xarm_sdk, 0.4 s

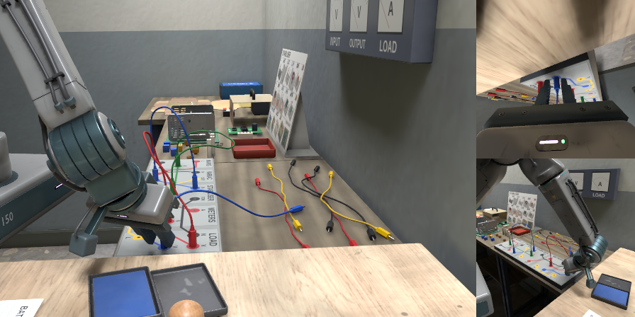R 481 -157 50, 15 62 -77, -97 24 0, 21. Base. Camera 695 -800 354, -13 96 -26, 99 14 -1
arm.set_servo_cartesian([481.2, -157.0, 50.2, 179.9, 39.3, -103.7])
arm.set_gripper_position(165)
base.move(0.0, 0.0, 0.0)

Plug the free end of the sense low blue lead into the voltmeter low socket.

arm.set_servo_cartesian([498.2, -177.8, 102.5, 179.9, 27.2, -124.0])
